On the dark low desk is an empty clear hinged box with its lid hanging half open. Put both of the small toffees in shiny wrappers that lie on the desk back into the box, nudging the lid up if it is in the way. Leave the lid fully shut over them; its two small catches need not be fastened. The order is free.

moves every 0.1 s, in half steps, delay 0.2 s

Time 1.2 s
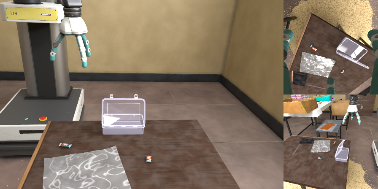C525 R439565469500600500599500511142t500418647i571541647m429541647e425503490

hold
R500500497497498497500t500504500i497498500m503498500
R503500495492498494500t500507500i494496500m506497500
R505498488482496489500t500510500i491495500m509495500
R510494481475492484500t500510500i491495500m509495500
R513490472470488481500t500509500i491495500m509495500
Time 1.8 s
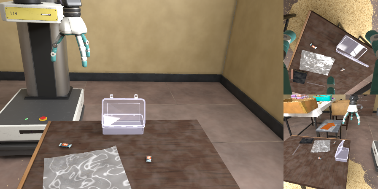C525 R439565467504600494599497513134t500425647i565537647m435538647e423503492

R516484467469486480500t500507500i491495500m509495500
R519482459470484484500t500505500i491495500m509495500
R524480452471482489500t500505500i491495500m509495500
R532484437476478494500t500506500i491495500m509494500
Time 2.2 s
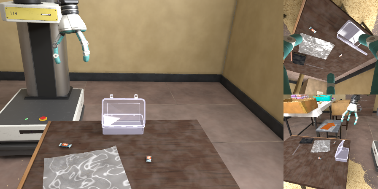C525 R443562460517595475596489524110t500435647i554531647m446531647e418503497

R538488423480474502500t500507500i491495500m509494500
R545490409483470505500t500508500i490494500m509494500
R545488406480470505500t500508500i490494500m510495500
R536488420481474503500t500508500i490494500m510494500
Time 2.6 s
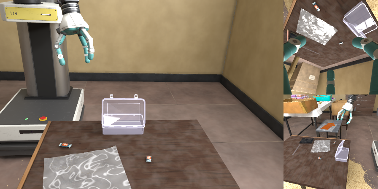C525 R451559445523591465590493542089t500443647i544525647m456525647e422503488

R527490441484482503500t500508500i490494500m511494500
R516492467490488501500t500508500i490494500m511494500
Rt500509500i490494500m511494500
Rt500510500i495497500m505497500
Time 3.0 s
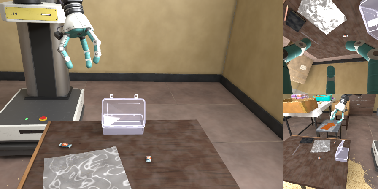C525 R457557432527587459583500555065t500453647i532518647m468518647e427503478

Rt500511500i495497500m504497500
R500500500t500511499
Rt500503499i497498499m503498499
Rt500508498i489494496m511494496
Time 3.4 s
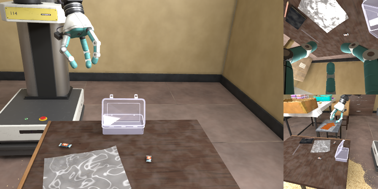C525 R457557432528587459583500556046t500465647i525514647m475514647e426503478

Rt500501500i500500499m501500499
R500504500t500504501
R500512500t500500501i502501501m498501501e503512500
R500522500t500506498i493496497m507496497e503522500
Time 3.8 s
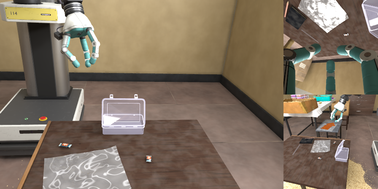C525 R457557432528587459583500556037t500470646i522512645m479512645e426504478

R500532500t500502500i501501501m498501501e503532500
R500542500e503540500
R500550500e504546499
R500558500e506548495
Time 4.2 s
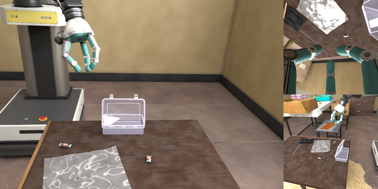C525 R457563432528587459583500556035t500473646i521512646m478512646e427510478

R500562500e507548493
R500558500e504546496
R500556500496500498500e504546499
R500554500e503546500
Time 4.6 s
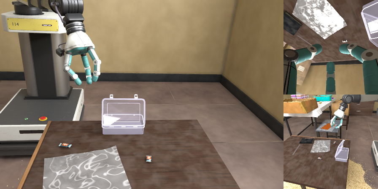C525 R457574432527588460583500556039t500472647i524514647m476514647e427520477

R500558500e503546497
R500558500e503546497
R500558500e503546497
R500556500e501546499
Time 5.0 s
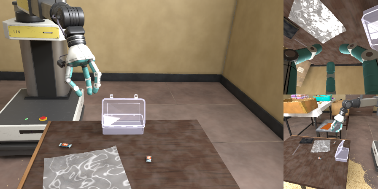C525 R457584432526588460583500556039t500472647i524514647m476514647e427530478

R500556500e501546499
R500556500e501546499
R500556500e501546499
R500558500e503546497
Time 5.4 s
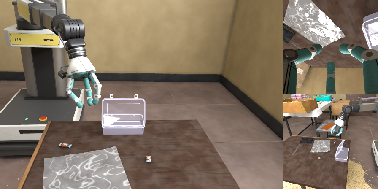C525 R457594432526588460583500556039t500472647i524514647m476514647e427540478

R500556500e501546499
R500556500e501546499
R500556500e501546499
R500558500e501546499
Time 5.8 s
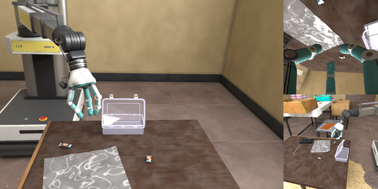C525 R457604432526588460583500556039t500472647i524514647m476514647e427550478

R500556500e501546499
R499556499e501546499
R499554499e500546500
R500548500e497546503
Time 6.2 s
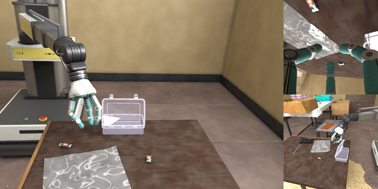C525 R457614432526588460583500556039t500472647i524514647m476514647e427560478

R499538501e497542505
R499526501e498528504
R500512500
hold
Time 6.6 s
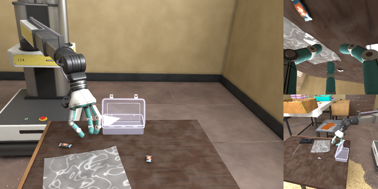C525 R457622432527587459583500556039t500472647i524514647m476514647e427568479

hold
R500498497500502500500
R502498485500506497500
R506496468500512494500
R514494450500522492500
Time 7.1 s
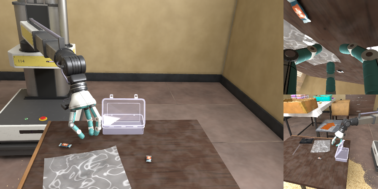C525 R457622431527587458584500555039t500472647i524514647m476514647e427568478

R525492438499530490500
R539494438501534489500
R552496448502536487500
R565498458502538490500
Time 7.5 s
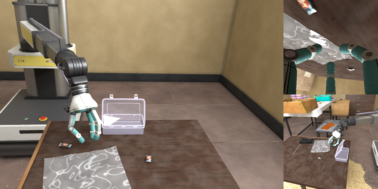C525 R461621421525585454591495540039t500472647i524514647m476514647e433568469

R571498468502540490500
R576500477503540492500
R579500483502540493500
R583500488502540493500
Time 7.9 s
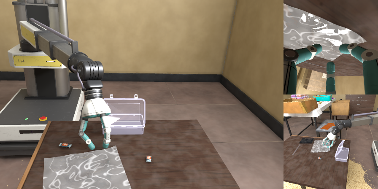C525 R474620413518584450598487514039t500472647i524514647m476514647e450568464

R584498492499540493500
R584498497499538493500
R582496504498538491500
R572496505496536493500
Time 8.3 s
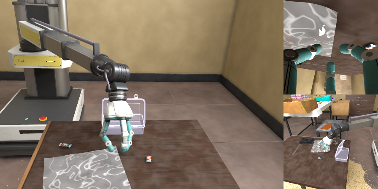C525 R490620410508584446598483487039t500472647i524514647m476514647e472568463

R560496510496530496500
R546496518496524496500
R534496526496520496500
R522498518497514497500
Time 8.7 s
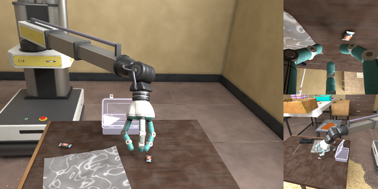C525 R504619412498583444591478465039t500472647i524514647m476514647e489568465

R513500502500510497500
R503502489
R501504486
R498502489
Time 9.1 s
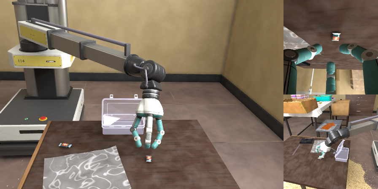C525 R508619414495582443587475456039t500472647i524514647m476514647e493568466

hold
hold
hold
R510500502501500499500
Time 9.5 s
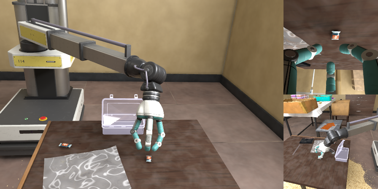C525 R508619412495582443587475456039t500472647i524514647m476514647e493569465

R515500505501498499500
R514500504
hold
hold
hold
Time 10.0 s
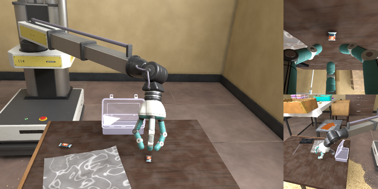C525 R510619413496583444587475457039t500472647i524514647m476514647e495569465

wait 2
R500500500
R500502500
R500504500
R500504500
R500506500
R500506500
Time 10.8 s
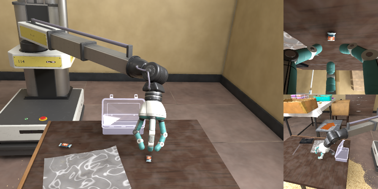C525 R510620413496583444587475457039t500472647i524514647m476514647e495569465

R500508500
R500508500
R500512500
R500510500
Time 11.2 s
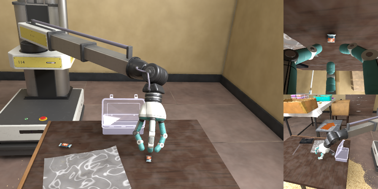C525 R510622413496583444587475457039t500472647i524514647m476514647e495571465

R499510501
R500510500
R500510500
R500510500
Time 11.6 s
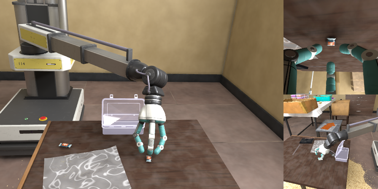C525 R510624413496583444587475457039t500472647i524514647m476514647e495573465

R500510500
R500512500
R500510500
R500510500
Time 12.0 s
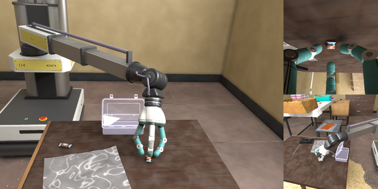C525 R510626413496583444587475457039t500472647i524514647m476514647e495575465

R499508499
R499508499
R500500500
Ri502499500
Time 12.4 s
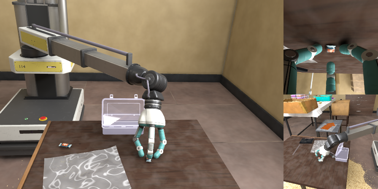C525 R510627413496582444587475457038t500473646i522515646m476514647e495577465

Rt500498501i503499501
hold
Rt500498500
Ri503500501
R500506500506500500500
R501510499510500499500t500502500i500499500m502499500
R501510499t500505501i497497501m505497500
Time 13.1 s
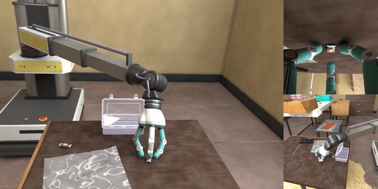C525 R510627413496583444587475457039t500472646i523514646m476514647e495577465

Rt500508501i494494501m508496500
Rt500509501i493492501m510495500
R502506496t500499501i500497500m503498499
R502504496t500501500i498496499m505497498
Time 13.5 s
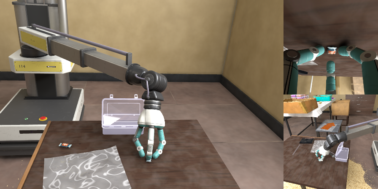C525 R510628413495585447587477456025t500481645i516513646m481511647e495577463

Rt500501500i498495499m505497498
Rt500501501i498496499
hold
R503502497501500499500
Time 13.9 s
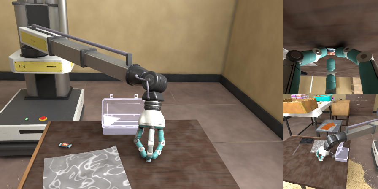C525 R510629413496585447587477456016t500484645i513511646m487507645e495577463

hold
hold
R503500497
R503490497e499490499
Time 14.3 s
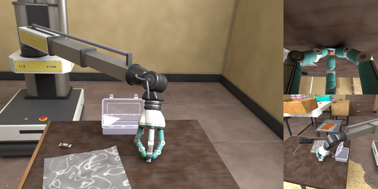C525 R510629413495585448587478456014t500484645i513511646m489506645e495576463

R502474496e499474499
R500460497t500502499e499462499
R500460500t500503499e499462501
R500474500e499474501
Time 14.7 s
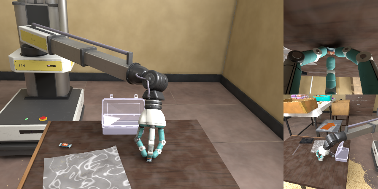C525 R510625413496585448587477456015t500483646i513510646m489506645e495572463

hold
hold
hold
R510498518499500499500
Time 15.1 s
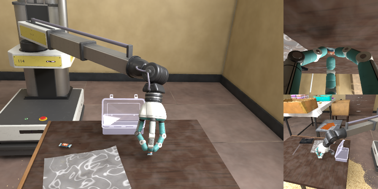C525 R510621413496585448587477456014t500483646i513510646m489506645e495568463

R521496538497498497500
R537494566496498496500
R545494583495496494500
R550492600493494493500
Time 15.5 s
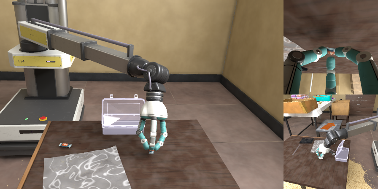C525 R513621418498585447587475457014t500483646i513510646m489506645e497569470

R541490608492494491500
R525488612490494492500
R504488612490494492500
R481486611490492492500
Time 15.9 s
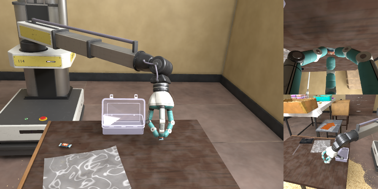C525 R522619438504582443587469461014t500483646i513510646m489506645e500569492

R461486610490492492500
R445486603490492492500
R434486597492492491500
R421490579493494493500
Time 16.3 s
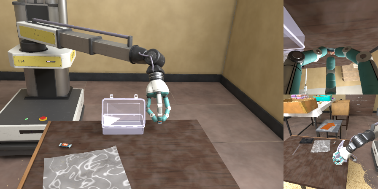C525 R518616460511577437587462468014t500483646i513510646m489506645e488569516

R413494562497494494500
R410500535502494493500
R413504514507494493500
R427508496509496495500
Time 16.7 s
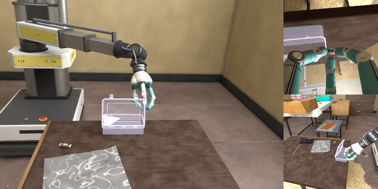C525 R502614475518574435586456474014t500483646i513510646m489506645e467569530

R445508490507496496500
R469506490
hold
hold
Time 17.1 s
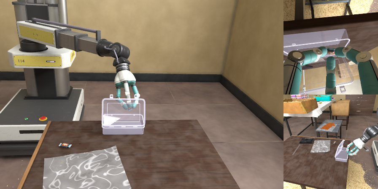C525 R488616475523576440585454475014t500483646i513510646m489506645e453569527

hold
R503500492500502500500
R505500482
R509502468503502500500
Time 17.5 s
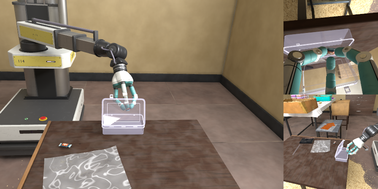C525 R488616474523577440585454474014t500483646i513510646m489506645e454569527

R509508459506502500500
R508518458512500505500
R503526465521500508500
R500532473525500510500
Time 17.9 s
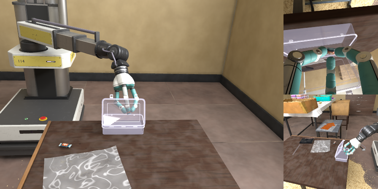C525 R490617467521579443585457471014t500483646i513510646m489506645e457569518

R501532480529500511500
R501530489528500510500
R499524493526500509500
R500516497519500507500
